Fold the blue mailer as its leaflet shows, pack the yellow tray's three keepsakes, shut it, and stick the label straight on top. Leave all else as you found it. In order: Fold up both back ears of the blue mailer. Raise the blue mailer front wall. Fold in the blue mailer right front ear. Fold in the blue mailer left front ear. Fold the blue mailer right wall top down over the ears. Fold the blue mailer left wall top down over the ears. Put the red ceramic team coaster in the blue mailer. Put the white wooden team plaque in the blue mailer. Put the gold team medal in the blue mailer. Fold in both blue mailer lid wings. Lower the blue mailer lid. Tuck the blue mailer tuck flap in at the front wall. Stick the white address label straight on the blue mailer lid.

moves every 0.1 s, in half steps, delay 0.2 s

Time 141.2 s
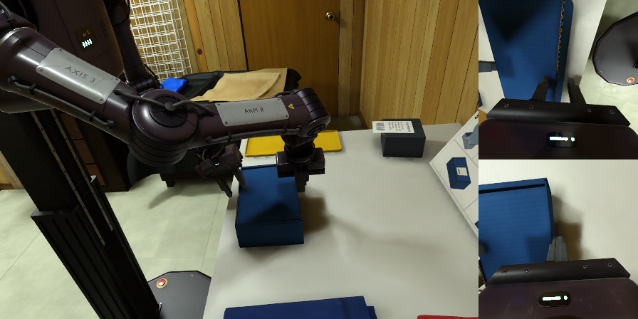C532 R520637418502597525600500494000e462550356 L479636420532595498405532506038e411579490

Le513494520
Le513494518
hold
Le510496510
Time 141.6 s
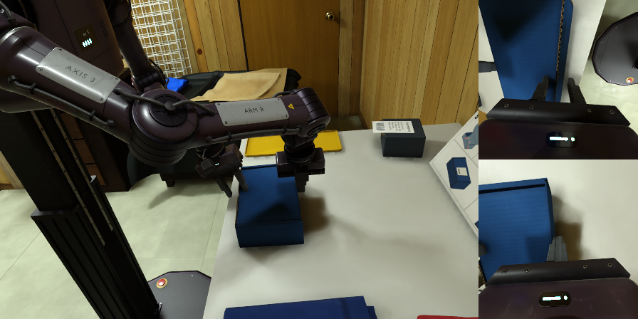C532 R520637418502597525600500494000e462550356 L479636420531595498405531506038e415577497

R498490498 L498492502500500500482
R498456489 L496458510500500498500
R494422477502500498500 L502426523499502496500
R484420461508498491500 L537432545497504491500
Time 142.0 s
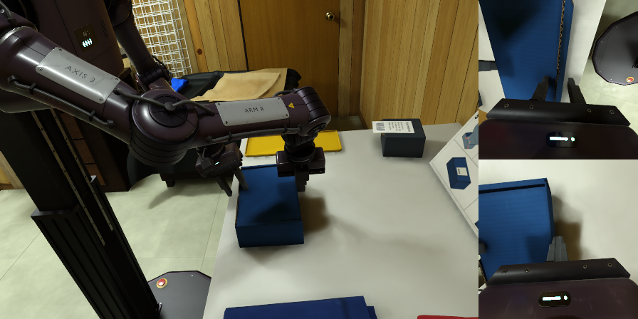C532 R520636417502597525600500494000e462550356 L479634421531595499405531506038e418576500

R472436449513498484500e459504396 L574454567498506487500
R469444442517498481500 L590464576497508483500e456504499
R469442442517496481500 L592466577497508483500e462506485
R469442444517496481500 L592466579499508484500e469512466
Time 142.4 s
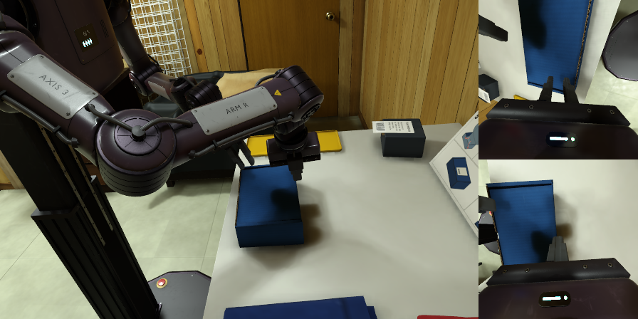C532 R517620408510594532599491495000e458550338 L490621433538592495408538509020e412575505

R471442444518496479500 L592466581499506484500e480516452
R469444446518496479500 L591466583497506483500e499516445
R469442444518496479500 L591464583497506483500e520514445
R471442444518496479500 L592464581499506484500
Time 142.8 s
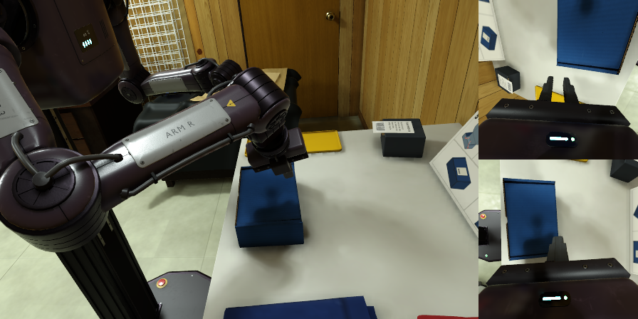C532 R511607396523587544597476496000e442548317 L511614450548587491414549513020e405577498

R472446451516496480500 L592464581499508484500
R483466471 L591464583497508483500
R493488493505498497500 L590464580497506483500
L591464583496506485500
